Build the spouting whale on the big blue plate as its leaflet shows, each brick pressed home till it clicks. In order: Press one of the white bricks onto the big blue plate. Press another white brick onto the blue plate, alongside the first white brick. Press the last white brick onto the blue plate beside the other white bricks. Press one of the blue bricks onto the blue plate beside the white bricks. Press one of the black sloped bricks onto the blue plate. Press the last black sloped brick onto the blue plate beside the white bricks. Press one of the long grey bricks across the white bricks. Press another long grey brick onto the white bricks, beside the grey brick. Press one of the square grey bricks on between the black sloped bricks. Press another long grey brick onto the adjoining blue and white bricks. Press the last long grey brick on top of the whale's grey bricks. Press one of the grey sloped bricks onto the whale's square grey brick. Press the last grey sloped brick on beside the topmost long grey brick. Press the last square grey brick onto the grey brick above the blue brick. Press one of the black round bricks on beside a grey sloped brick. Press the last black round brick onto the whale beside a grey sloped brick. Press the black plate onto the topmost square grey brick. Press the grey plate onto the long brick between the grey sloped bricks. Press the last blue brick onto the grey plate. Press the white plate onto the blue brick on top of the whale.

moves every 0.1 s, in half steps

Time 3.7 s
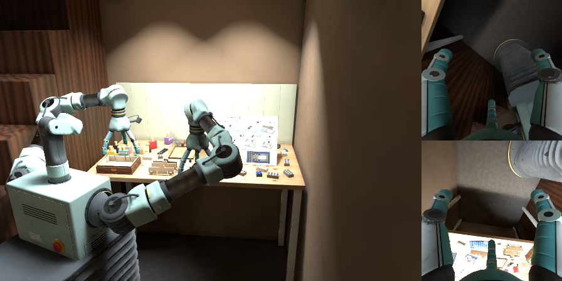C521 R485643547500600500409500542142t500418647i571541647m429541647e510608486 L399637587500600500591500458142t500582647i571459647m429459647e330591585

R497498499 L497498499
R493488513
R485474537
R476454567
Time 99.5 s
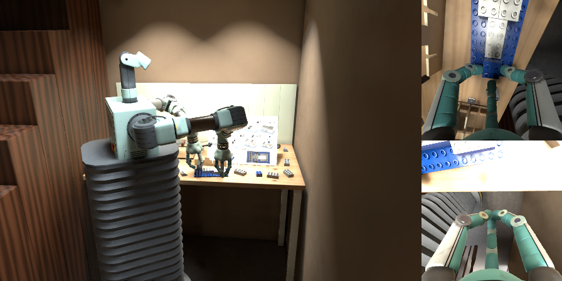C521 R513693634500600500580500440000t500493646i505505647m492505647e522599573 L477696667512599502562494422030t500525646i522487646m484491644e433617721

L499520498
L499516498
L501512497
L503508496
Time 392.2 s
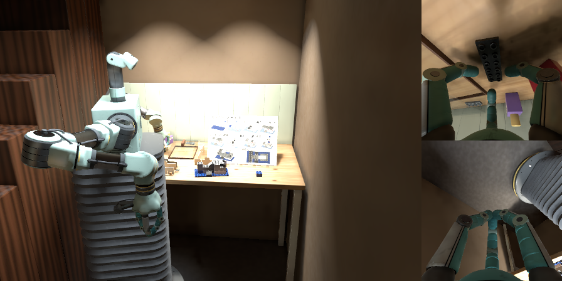C521 R448665472500600500499500600000t500494646i507506646m494506646e382586457 L418704754515596524401515503050t500533634i529484634m471484634e352608731

L497516499
L498506501
hold
hold
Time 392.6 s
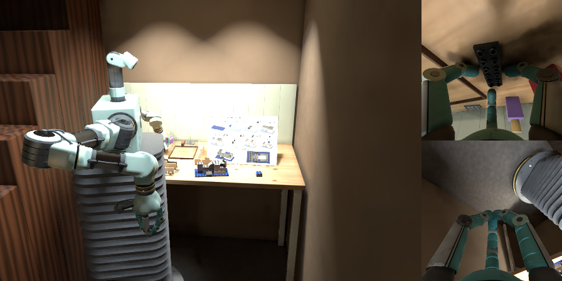C521 R448665472501600500499500600000t500494646i507506646m494506646e382586457 L418706754514596524401514503050t500533634i529484634m471484634e352610731

hold
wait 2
Lt500492499i493504499m508504499
Lt500488499i490506499m511506499
Lt500490499m509505499
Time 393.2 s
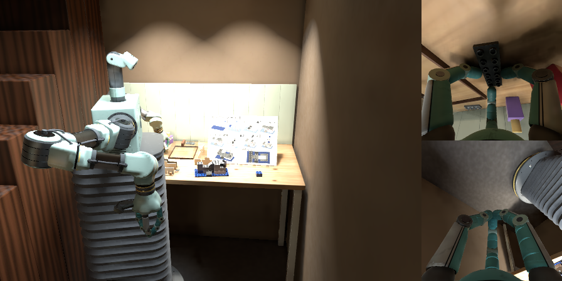C521 R448665472501600500499500600000t500494646i507506646m494506646e382586457 L418706754515596524401514503034t500525634i523487634m479488633e352610731

Li495503499
L499500498t500496498i497503497m501501499
Lt500495497i495505496m502501498
hold
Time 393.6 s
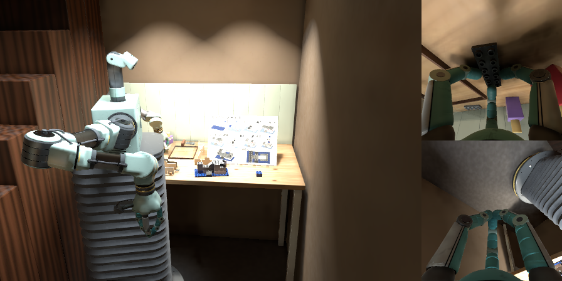C521 R448665472501600500499500600000t500494646i507506646m494506646e382586457 L418706754514596524401514503031t500524634i522485634m482490631e352610731

hold
L500496500
L500490500
L500484500
L497476499
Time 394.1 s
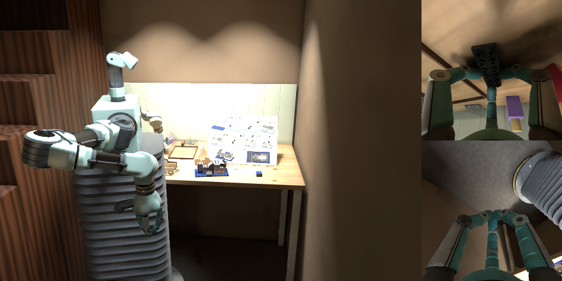C521 R448665472501600500499500600000t500494646i507506646m494506646e382586457 L418705754515596524401514503031t500524634i522485634m483490631e352610730

L497472499
L498468501
L500472500
hold
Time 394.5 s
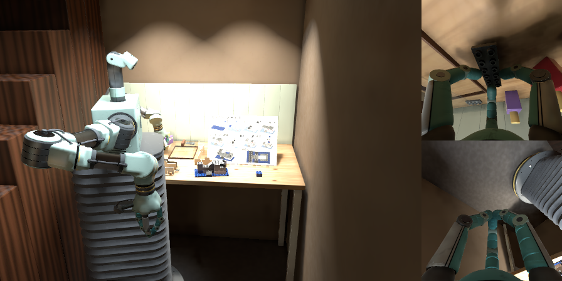C521 R448665472501600500499500600000t500494646i507506646m494506646e382586457 L418701754515596524401514503031t500524634i522485634m483490631e350609730

hold
hold
hold
L503466494500504500500i496507496
L510436481500512500500
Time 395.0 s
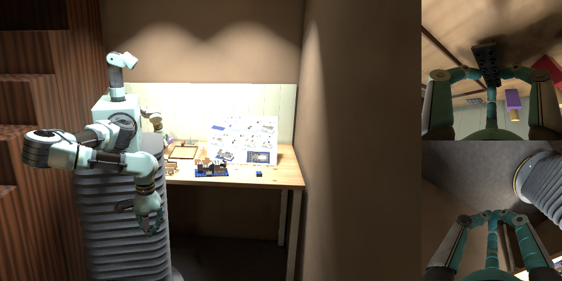C521 R448665472501600500499500600000t500494646i507506646m494506646e382586457 L418699754515596524401514503031t500524634i522485634m483490631e350608729

L534414448500534500500
L559416413500560500500
L580434384500590500500
L591456367500610500500
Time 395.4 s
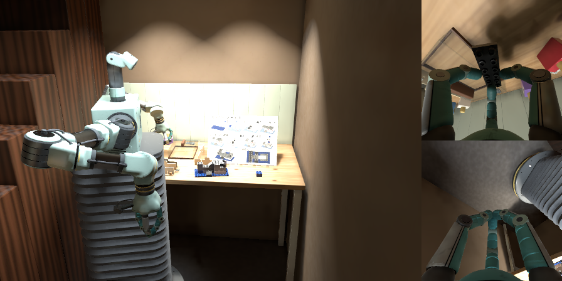C521 R448665472501600500499500600000t500494646i507506646m494506646e382586457 L426686743521596519406514530031t500524634i522485633m483490631e349603729

Rt500504498 L595474363500624500500e564494532
Rm505497498 L595482365500630500500e584502535
L593486371500634500500e595508539
L591488372500636500500
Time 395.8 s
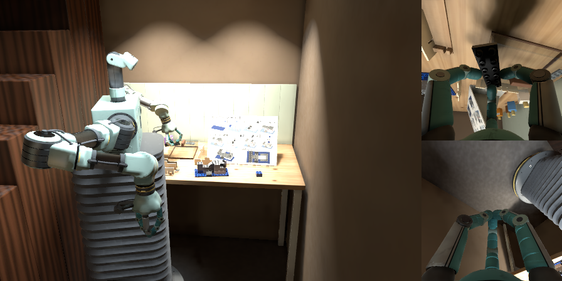C521 R448665472501600500499500600000t500494646i507506646m494506647e382586457 L442683720528596502448514584031t500524634i522485633m483490631e362602735

L589488372500636500500
L591488372498636501500
L593488371498636501500
L597486366497636499500
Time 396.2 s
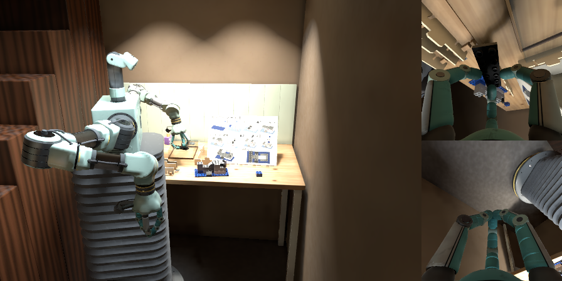C521 R448665472501600500499500600000t500494646i507506646m494506647e382586457 L457681699520596482520514597031t500524634i522485633m483490631e385606741

L599486361499630498500e707526491
L600486358499622498500e715520472
L593486366501604497500
L582490381499582498500
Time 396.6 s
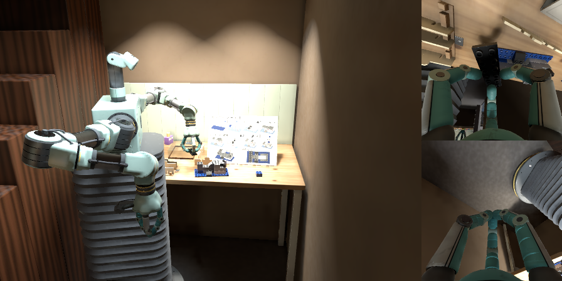C521 R448665472500600500499500600000t500494646i507506646m494506647e382586457 L473679676504596473578514561031t500524634i522485633m483490631e418610738

L559506413499554498500
L533520447499530498500
L512524476
L504516491
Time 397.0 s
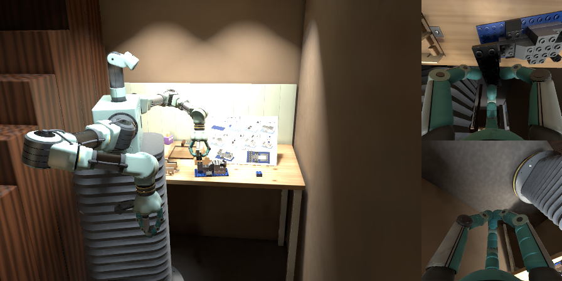C521 R448665472500600500499500600000t500494646i507506646m494506647e382586457 L480682665497596472590514540031t500524634i522485633m483490631e434612732

hold
L500502500500500500500
hold
hold
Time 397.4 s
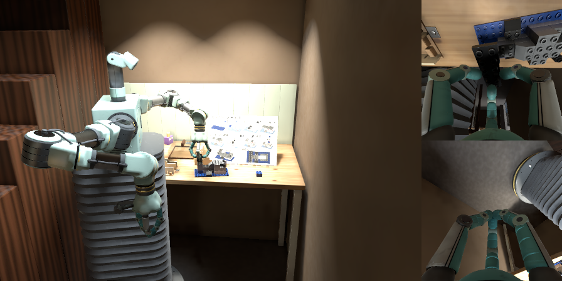C521 R448665472501600500499500600000t500494646i507506646m494506647e382586457 L481683664497596472591514540031t500524634i522485633m483490631e435613731

Lt500495497i497507498
hold
Rt500503498
hold
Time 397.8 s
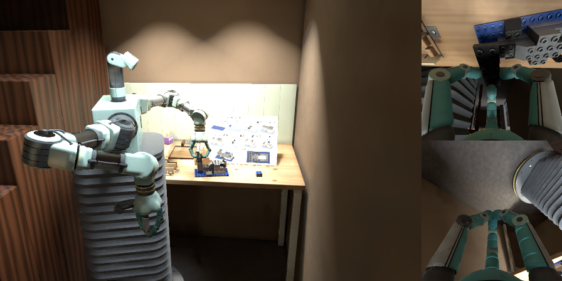C521 R448665472500600500499500600000t500494646i507506646m494506647e382586457 L481683664497596472591514540031t500524633i524486634m483490631e435613731

hold
hold
L501502502500496500500i495506496
L504508503500494500500
L504516503
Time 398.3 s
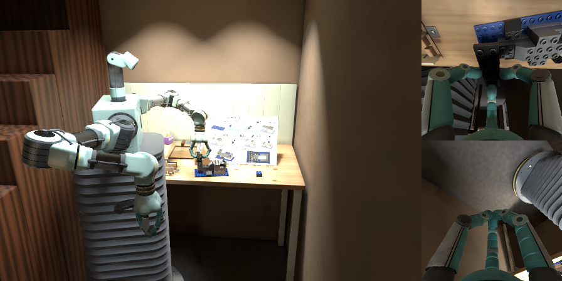C521 R448665472500600500499500600000t500494646i507506646m494506647e382586457 L481683664497596472590514541031t500523633i524486634m483490631e435613731

L501520502
L498520501
L498518501
L498516501
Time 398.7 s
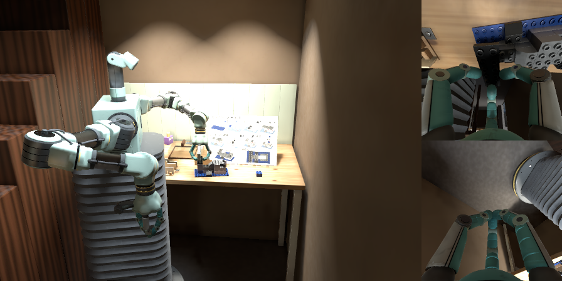C521 R448665472500600500499500600000t500494646i507506646m494506647e382586457 L482687664498596472590514542031t500523633i524486634m483490631e435615731

L498512501
L498508501
L498506501
L499504503
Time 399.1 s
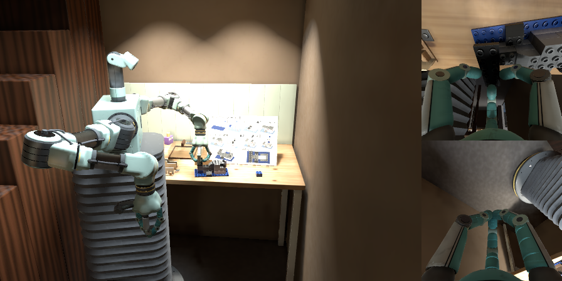C521 R448665472500600500499500600000t500494646i507506646m494506647e382586457 L482689665498596472589514542031t500523633i524486634m483490631e436616731

L501502502
L499500503
L497500504
L495500503
L494500501
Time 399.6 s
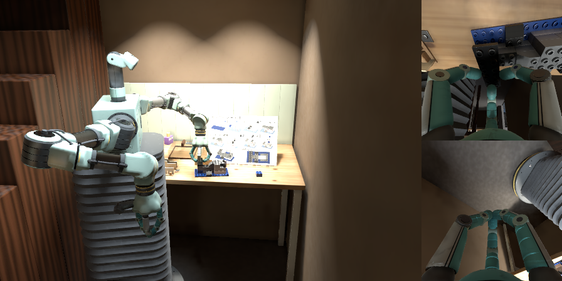C521 R448665472501600500499500600000t500494646i507506646m494506647e382586457 L482689665498596472589514542031t500523633i523485633m483490631e435616731

L494500497
L495500496
L500500496
L502498499
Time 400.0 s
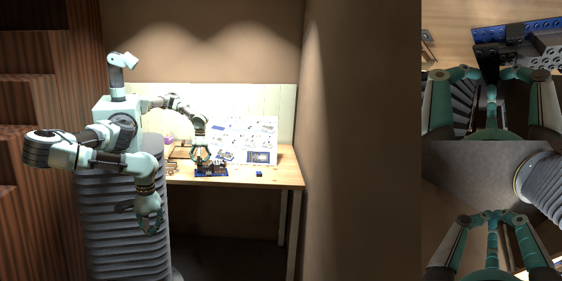C521 R448665472500600500499500600000t500494646i507506646m494506647e382586457 L481689664498596472590514542031t500524633i523485633m483490631e436616730

hold
L499498503
hold
Rt500504498 L497498504
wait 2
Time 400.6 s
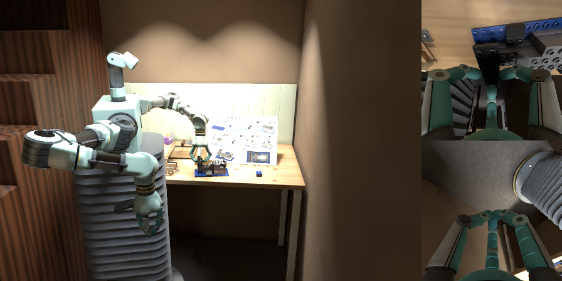C521 R448665472500600500499500600000t500494646i507506646m494506647e382586457 L482689665498596472589514542031t500524633i523485633m483490631e436616730

hold
hold
L496498502
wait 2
L496498502t500498499i497503499
L496496502t500500499i499500500
Lt500502500i501499500m499499500
L498494501t500503500i503498500m497498500
L498490501t500505500i504498500m495497500
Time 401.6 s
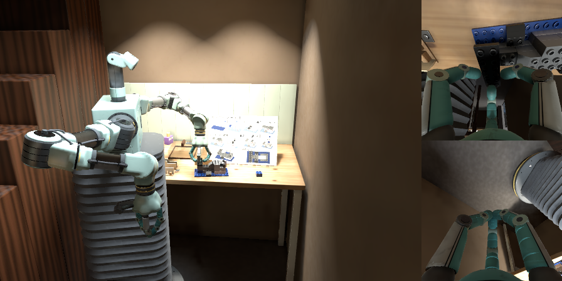C521 R448665472500600500499500600000t500494646i507506646m494506647e382586457 L481689665498596472589514542035t500526633i525484633m481489631e435616731

L498486501i502500500m494497501
L498482501i500501499m495497501
L498480501
Lm498499501
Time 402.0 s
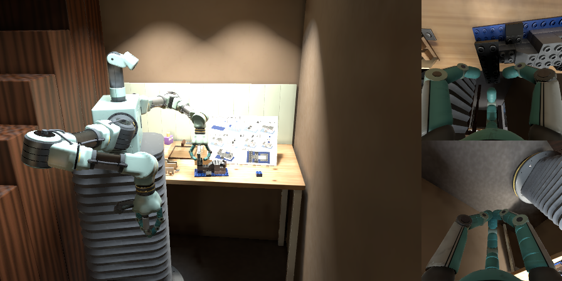C521 R448665472500600500499500600000t500494646i507506646m494506647e382586457 L481686665498596472589514542042t500529633i526485633m476486632e435615731

hold
hold
hold
L498498501504500500500t500495500i497503500m503502500
L497498504511500499500t500494500i496503500m504502500
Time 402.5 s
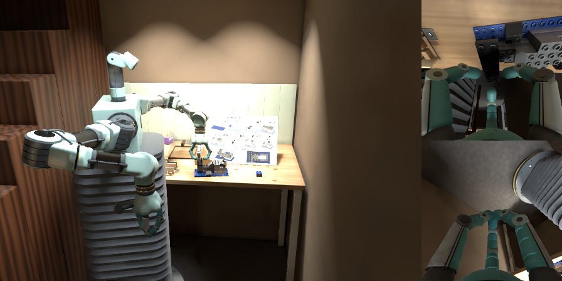C521 R448665472500600500499500600000t500494646i507506646m494506647e382586457 L481686665498596472589514542041t500528633i525485633m476486632e435615731

L497498504512500498500i496503500m504502500
L498500505515500499500t500497500i496502500m504502500
L498500505515500499500t500497500i496502500m504503500
L498500505515500499500t500497500i496502500m504503500
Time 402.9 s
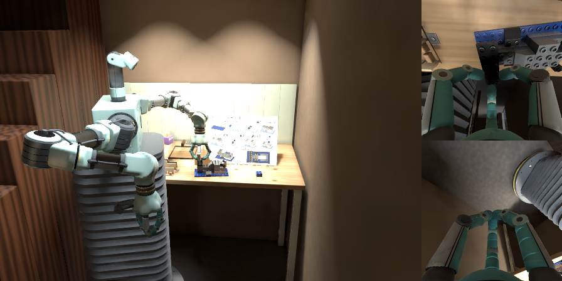C521 R448665472500600500499500600000t500494646i507506646m494506647e382586457 L481686666499598481590510543028t500522633i519489633m481489632e438614730

L498500505513500500500t500497500i496502500m504503500
L497500506512500498500t500496500i496502500m504502500
L497500506512500498500t500496500i496503500m504502500
L497500506514500497500t500496500i496503500m504502500
